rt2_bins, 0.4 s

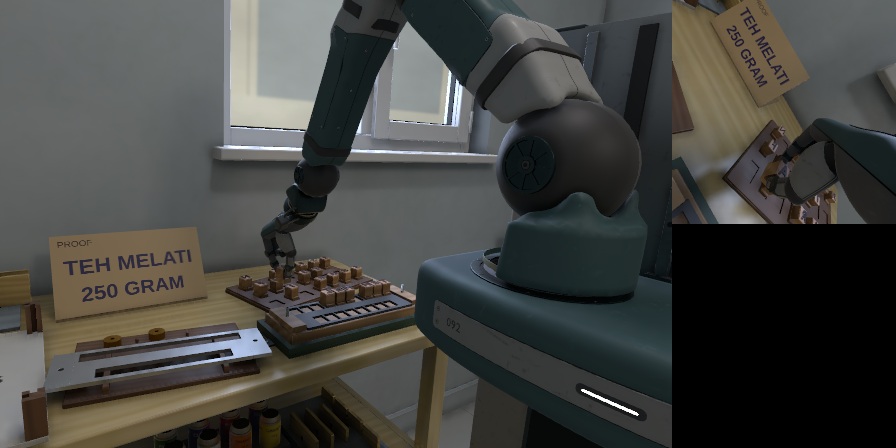R 45 -557 88, -19 -5 -98, 21 -98 0, 8, tips 15 29 124, 15 62 125, 7 44 69. Base. Camera 457 212 365, -56 -80 -20, -82 57 5

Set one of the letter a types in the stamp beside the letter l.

0 96 172 136 128 121 102 255 128 128 128 128 127 128 128 128 125 128 128 128
